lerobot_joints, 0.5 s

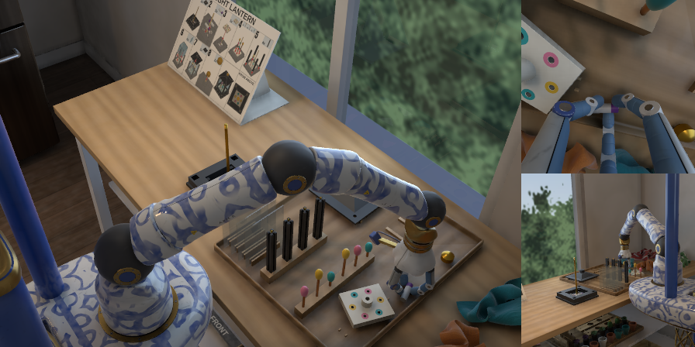R joints 25 57 -2 69 2 54 -19, 585 -258 21, 0 0 -100, 99 -14 0, 17, tips 0 -16 147, 14 7 146, -16 9 147. Torso joints 578. Base. Camera -173 -707 1135, 45 58 -68, 79 -61 0
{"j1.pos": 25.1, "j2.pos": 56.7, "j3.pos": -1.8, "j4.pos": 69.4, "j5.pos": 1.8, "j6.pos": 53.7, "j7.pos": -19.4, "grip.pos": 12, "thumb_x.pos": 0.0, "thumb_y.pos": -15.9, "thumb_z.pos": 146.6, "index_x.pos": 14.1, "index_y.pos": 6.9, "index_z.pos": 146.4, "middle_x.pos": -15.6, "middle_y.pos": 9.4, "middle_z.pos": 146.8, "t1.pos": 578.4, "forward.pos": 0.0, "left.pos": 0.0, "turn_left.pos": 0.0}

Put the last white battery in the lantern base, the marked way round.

{"j1.pos": 25.3, "j2.pos": 55.6, "j3.pos": -1.7, "j4.pos": 69.0, "j5.pos": 2.0, "j6.pos": 55.7, "j7.pos": -19.6, "grip.pos": 0, "thumb_x.pos": 0.0, "thumb_y.pos": -12.6, "thumb_z.pos": 144.9, "index_x.pos": 9.6, "index_y.pos": 5.4, "index_z.pos": 144.8, "middle_x.pos": -10.8, "middle_y.pos": 6.3, "middle_z.pos": 144.0, "t1.pos": 578.1, "forward.pos": 0.0, "left.pos": -0.1, "turn_left.pos": 0.0}
